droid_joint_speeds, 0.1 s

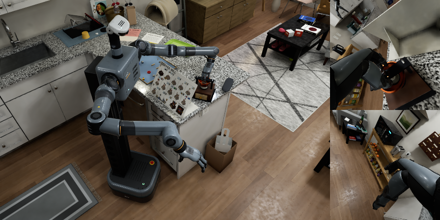R joints 52 93 -53 98 86 -51 20, 628 -446 398, 0 0 -100, 100 7 0, 96, tips 16 -13 122, 29 106 123, 6 107 124, -18 107 121. L joints 38 51 -10 40 83 -104 -112, 517 512 176, -2 0 -100, 8 100 0, 44, tips 17 -16 124, 26 -77 125, 6 -77 125, -13 -40 66. Torso joints 925. Base. Camera 739 -1152 1494, -23 66 -71, 95 30 -2

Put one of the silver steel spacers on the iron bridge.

[0.00, 0.00, 0.00, 0.00, 0.00, 0.00, 0.00, 0.00, 0.000, 0.000, 0.000, 0.000, 0.000, 0.000, 0.000, 0.000, 0.000, 0.000, 0.000, 0.000, -0.17, 0.18, 0.20, 0.55, 0.14, -0.22, 0.37, 0.54, 0.000, 0.000, 0.000, 0.000, 0.000, 0.000, 0.000, 0.000, 0.000, 0.000, 0.000, 0.000, 0.000, 0.000, 0.000, 0.00]
